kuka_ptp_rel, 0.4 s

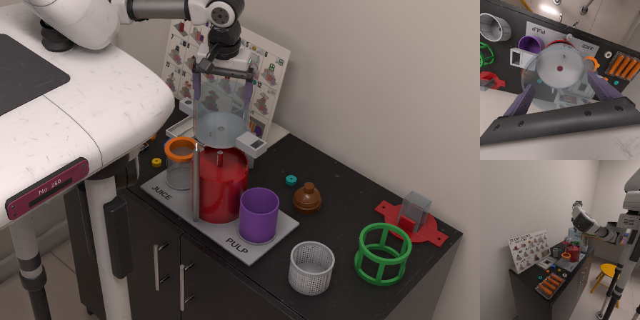R joints -69 108 61 126 58 101 85, 566 -2 344, 1 0 -100, -50 87 0, 102. Torso joints 671. Base. Camera -380 -844 1267, 58 48 -66, 67 -74 5

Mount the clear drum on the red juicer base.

PTP_REL {A1 -0.39, A2 -3.51, A3 5.62, A4 4.57, A5 5.76, A6 -3.59, A7 -1.13}
GRIP(107.5)
